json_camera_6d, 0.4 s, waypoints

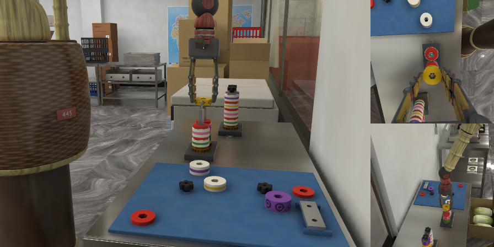R 59 -88 1065, 0 97 25, -98 -5 17, 52. Base. Camera 361, 0 -97 -25
{"arm": {"position": [0.059, -0.088, 1.065], "rotation": [-0.181, 0.241, -0.953, -0.984, -0.047, 0.174], "gripper": 0.052}, "base": [0.000, 0.000, 0.000]}

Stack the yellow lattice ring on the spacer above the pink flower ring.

{"arm": {"position": [0.058, -0.047, 1.076], "rotation": [-0.182, 0.248, -0.952, -0.983, -0.042, 0.177], "gripper": 0.043}, "base": [0.000, 0.000, -0.001]}
